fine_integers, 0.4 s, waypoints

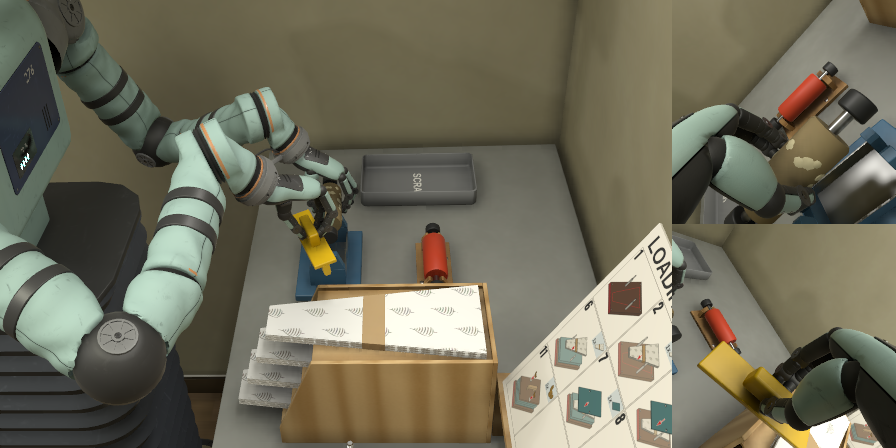R 451 -51 248, 12 5 -99, 93 34 13, 9, tips 13 28 104, 18 50 105, 4 50 105. L 460 158 127, 1 0 -100, -100 -4 -1, 33, tips 13 -16 105, 17 -62 105, 3 -63 105. Base. Camera 566 -916 952, -7 78 -63, 100 4 -6
45089,-5058,24789,17525,25195,1628,911,1280,2824,10437,1816,4955,10534,404,5034,10516,46048,15801,12685,-22636,21695,-128,3337,1259,-1626,10450,1742,-6197,10517,320,-6251,10528,0,0,0

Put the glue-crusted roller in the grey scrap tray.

45112,-5072,24792,17528,25195,1636,0,1385,4386,9883,1740,4030,10212,372,4364,10230,52175,24694,12390,-26600,15622,-229,1860,1495,-4313,9639,1669,-4368,10040,353,-5236,10241,14,-1,0
